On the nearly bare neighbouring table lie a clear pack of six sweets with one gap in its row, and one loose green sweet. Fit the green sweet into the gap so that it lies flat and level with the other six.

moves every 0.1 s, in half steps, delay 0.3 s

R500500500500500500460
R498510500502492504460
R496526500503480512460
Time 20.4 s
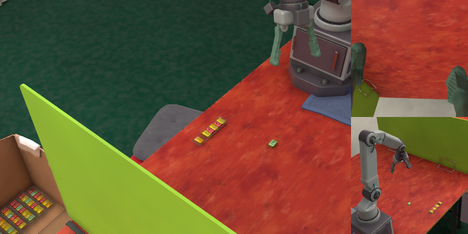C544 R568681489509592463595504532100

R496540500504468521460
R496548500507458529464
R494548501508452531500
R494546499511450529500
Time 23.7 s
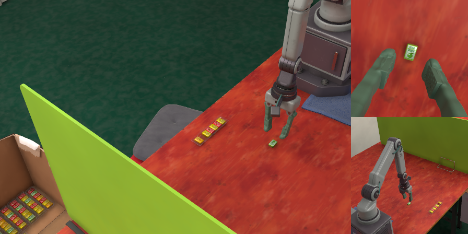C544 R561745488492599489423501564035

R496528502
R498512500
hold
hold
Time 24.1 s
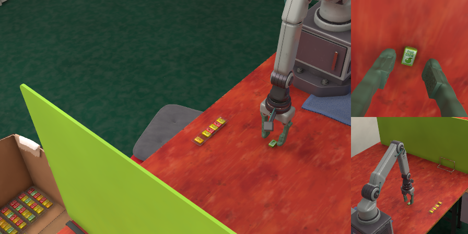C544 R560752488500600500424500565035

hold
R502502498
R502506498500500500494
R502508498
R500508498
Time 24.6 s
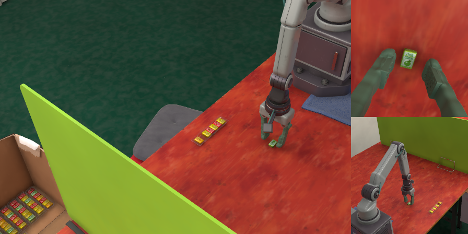C544 R560753488500600500424500565035

R500508500
R500508500
R500508500
R500508500
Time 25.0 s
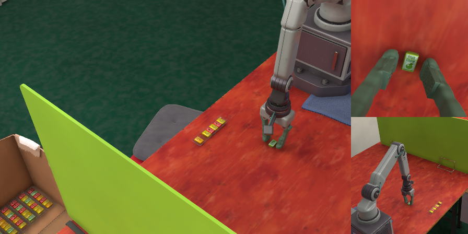C544 R560755488500600500424500565029

R500508500
R498508500
R500500500
hold
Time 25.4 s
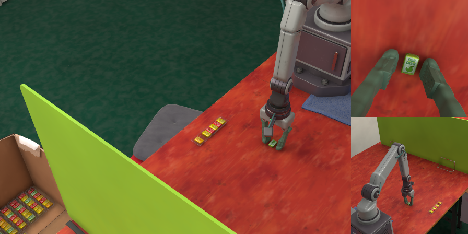C544 R560756488500600500424500565029

hold
hold
hold
hold
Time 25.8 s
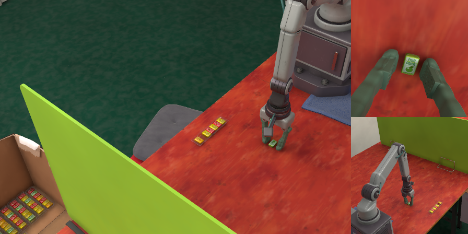C544 R560756488500600500424500565029

R498500500500500500484
hold
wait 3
R500492500
R500482500
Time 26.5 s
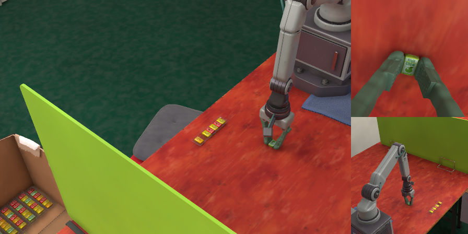C544 R560756488500600500424500565016

R500472500
R500468500
R500478500
hold
hold
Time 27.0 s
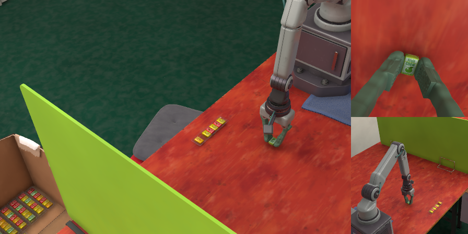C544 R560753488500600500424500565016

R492488499491510505500
R482472500483520510500
R471464503476532513500
R463464504474540515500
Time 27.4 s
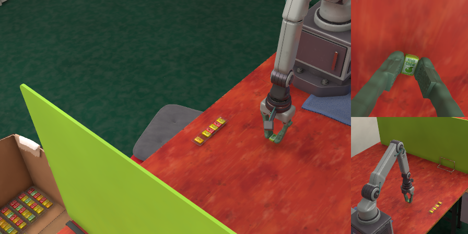C544 R560750488500600500424500565016

R457468505473546511500
R455472507475550507500
R455476507479552504500
R453478509482552500500
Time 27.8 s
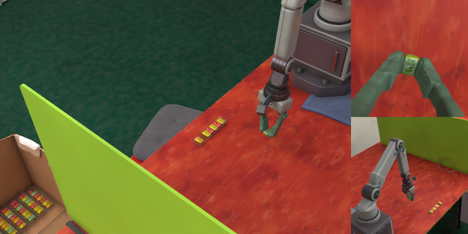C544 R554743488489598486439505579016

R450482510482554496500
R450484510485554494500
R450486510487554494500
R448488510487554494500
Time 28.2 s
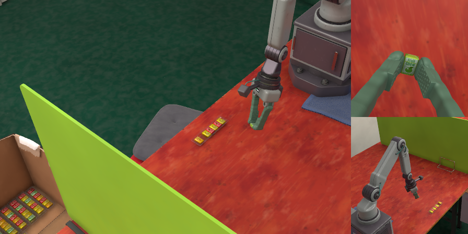C544 R545738490478595476473518595016

R446490512485554492500
R442492513483552492500
R436496515483552494500
R432500514484552496500
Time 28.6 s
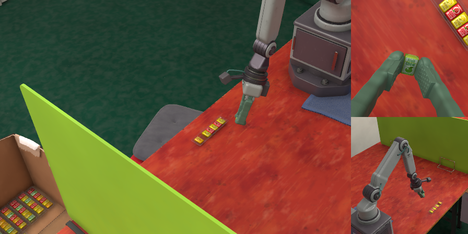C544 R532734493472593475518530594016

R440508513488542497500
R454514511490530497500
R473510507494516497500
R490502503498506500500
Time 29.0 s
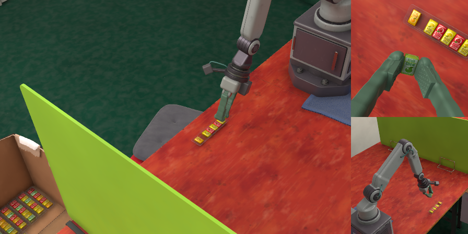C544 R520734495468591475549538578016

hold
hold
R494514499504500496500
R488528499507500491500
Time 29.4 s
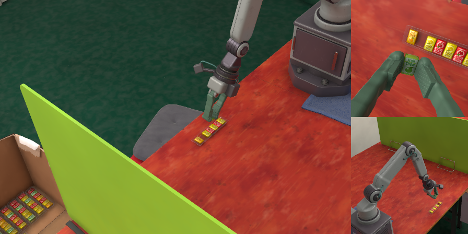C544 R514736497466591476560541569016

R488536501512500483500
R488536503517500478500
R490532503519500476500
R492526503517500476500
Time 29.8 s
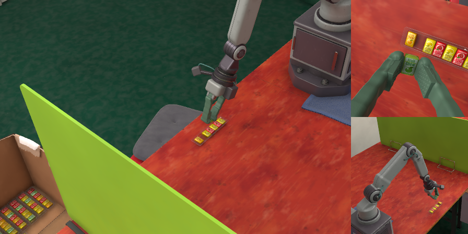C544 R512739496470593480562535570016

R494528503517500476500
R494532501517500476500
R496534502512500481500
R496532502507500489500
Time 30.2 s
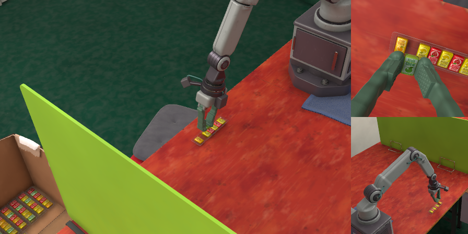C544 R510746497488599492567514573016

R498522502
hold
R500500500500500500500
hold
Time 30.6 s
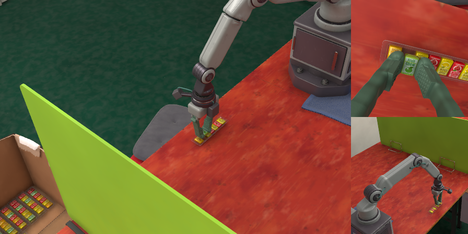C544 R509752497500600500567500574016

hold
R498500496
R499500494
R500502496
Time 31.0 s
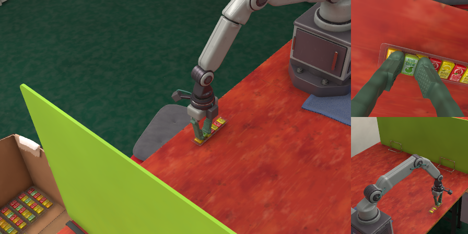C544 R509753497500600500567500574016

R500504498
R500504500
hold
hold
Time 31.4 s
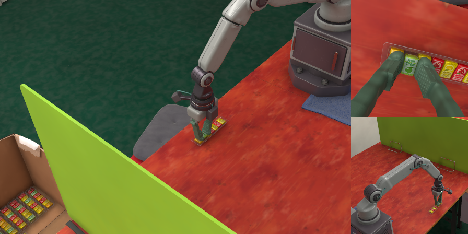C544 R509753496500600500567500574016

hold
R500500500500500500505
hold
hold
hold
